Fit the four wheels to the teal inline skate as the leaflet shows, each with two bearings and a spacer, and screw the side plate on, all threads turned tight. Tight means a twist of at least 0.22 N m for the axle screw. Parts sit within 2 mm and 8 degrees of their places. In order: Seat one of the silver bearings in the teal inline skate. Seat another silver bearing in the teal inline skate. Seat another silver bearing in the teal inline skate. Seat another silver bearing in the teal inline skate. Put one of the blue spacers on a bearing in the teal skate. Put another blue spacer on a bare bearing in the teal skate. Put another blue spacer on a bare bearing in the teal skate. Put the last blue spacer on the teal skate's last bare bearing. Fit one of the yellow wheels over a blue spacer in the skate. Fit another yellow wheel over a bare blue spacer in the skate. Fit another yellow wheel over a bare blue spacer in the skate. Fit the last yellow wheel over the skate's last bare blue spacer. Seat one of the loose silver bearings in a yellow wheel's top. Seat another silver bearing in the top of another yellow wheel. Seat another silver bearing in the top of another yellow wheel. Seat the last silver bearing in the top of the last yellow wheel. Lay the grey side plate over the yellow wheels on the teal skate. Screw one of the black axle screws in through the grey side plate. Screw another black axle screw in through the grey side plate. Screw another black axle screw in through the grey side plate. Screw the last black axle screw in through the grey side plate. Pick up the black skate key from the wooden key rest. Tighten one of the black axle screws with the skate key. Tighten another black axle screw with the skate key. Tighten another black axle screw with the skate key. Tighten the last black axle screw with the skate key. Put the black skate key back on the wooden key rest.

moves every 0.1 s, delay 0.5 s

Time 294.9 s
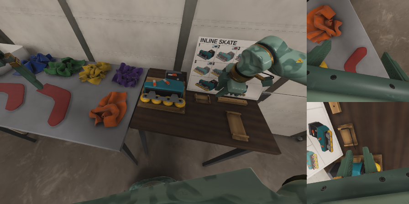C552 R573590331498597526482525405022e631542272 L410552294501600500419501441110e370510235

hold
hold
hold
hold
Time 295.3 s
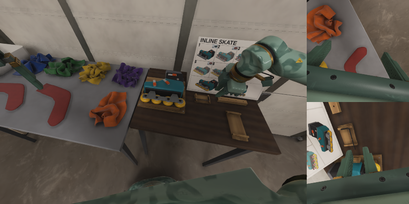C552 R573590331498597525482525405022e631542272 L410552294501600500419501441110e370510236

hold
hold
hold
hold
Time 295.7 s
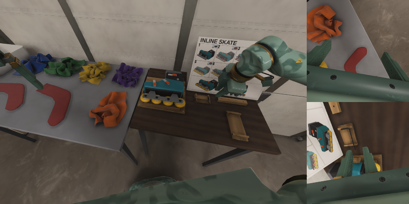C552 R573590331498597525482525405022e631542272 L410552294501600500419501441110e370510236

done
